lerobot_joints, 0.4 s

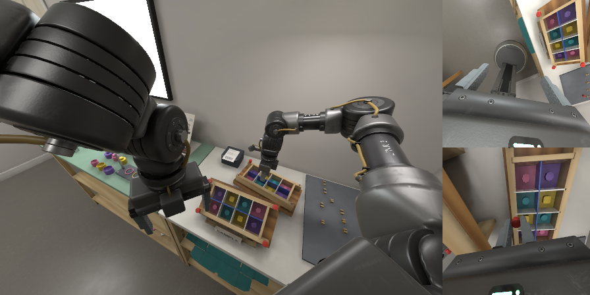R joints 103 54 -118 103 -71 4 99, 488 -417 1002, -1 0 -100, 62 -78 0, 18. L joints 137 -1 -96 121 -57 36 -140, 316 -20 1240, 0 0 -100, 0 -100 0, 110. Torso joints 835. Base. Camera 129 -35 1545, 73 -32 -60, -40 -91 0
{"right_j1.pos": 103.0, "right_j2.pos": 54.0, "right_j3.pos": -118.3, "right_j4.pos": 102.7, "right_j5.pos": -71.5, "right_j6.pos": 3.9, "right_j7.pos": 99.0, "right_grip.pos": 17, "left_j1.pos": 137.0, "left_j2.pos": -1.0, "left_j3.pos": -95.7, "left_j4.pos": 120.6, "left_j5.pos": -57.0, "left_j6.pos": 36.1, "left_j7.pos": -139.9, "left_grip.pos": 100, "t1.pos": 835.2, "forward.pos": 0.0, "left.pos": 0.0, "turn_left.pos": 0.0}

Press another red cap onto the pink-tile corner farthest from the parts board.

{"right_j1.pos": 98.2, "right_j2.pos": 39.1, "right_j3.pos": -116.4, "right_j4.pos": 83.1, "right_j5.pos": -69.9, "right_j6.pos": 8.8, "right_j7.pos": 95.7, "right_grip.pos": 0, "left_j1.pos": 137.0, "left_j2.pos": -0.9, "left_j3.pos": -95.6, "left_j4.pos": 120.6, "left_j5.pos": -57.0, "left_j6.pos": 36.1, "left_j7.pos": -139.9, "left_grip.pos": 100, "t1.pos": 835.1, "forward.pos": 0.0, "left.pos": 0.0, "turn_left.pos": 0.0}
